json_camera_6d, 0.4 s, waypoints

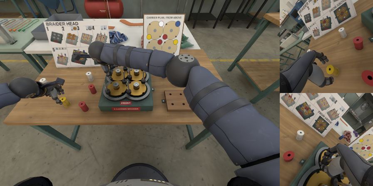R -171 -109 651, 2 65 76, -4 -76 65, 18, tips 16 29 124, 25 61 125, 7 62 125, -10 43 56, -22 41 51. L -422 24 612, 0 62 78, 38 72 -58, 54, tips 15 -13 124, 24 -81 126, 7 -81 125, -10 -40 66, -21 -39 60. Base. Head 0 52. Camera 570, 0 -62 -78
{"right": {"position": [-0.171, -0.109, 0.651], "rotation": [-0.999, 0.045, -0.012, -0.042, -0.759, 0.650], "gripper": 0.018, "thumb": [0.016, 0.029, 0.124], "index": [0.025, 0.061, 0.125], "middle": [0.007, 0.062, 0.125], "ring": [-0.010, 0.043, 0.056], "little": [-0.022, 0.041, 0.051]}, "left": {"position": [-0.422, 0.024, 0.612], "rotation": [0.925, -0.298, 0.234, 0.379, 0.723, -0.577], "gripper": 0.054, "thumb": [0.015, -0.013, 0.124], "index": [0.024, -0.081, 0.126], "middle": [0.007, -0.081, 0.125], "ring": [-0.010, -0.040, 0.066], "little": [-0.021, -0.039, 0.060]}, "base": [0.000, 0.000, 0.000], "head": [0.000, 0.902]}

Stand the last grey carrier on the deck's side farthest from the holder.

{"right": {"position": [-0.169, -0.104, 0.661], "rotation": [-0.999, 0.049, -0.009, -0.042, -0.757, 0.653], "gripper": 0.003, "thumb": [0.019, 0.051, 0.116], "index": [0.022, 0.048, 0.120], "middle": [0.005, 0.052, 0.120], "ring": [-0.010, 0.042, 0.056], "little": [-0.021, 0.041, 0.051]}, "left": {"position": [-0.422, 0.024, 0.612], "rotation": [0.925, -0.298, 0.234, 0.379, 0.723, -0.577], "gripper": 0.054, "thumb": [0.015, -0.013, 0.124], "index": [0.024, -0.081, 0.126], "middle": [0.007, -0.081, 0.125], "ring": [-0.010, -0.040, 0.066], "little": [-0.021, -0.039, 0.059]}, "base": [0.000, 0.000, 0.001], "head": [0.001, 0.902]}
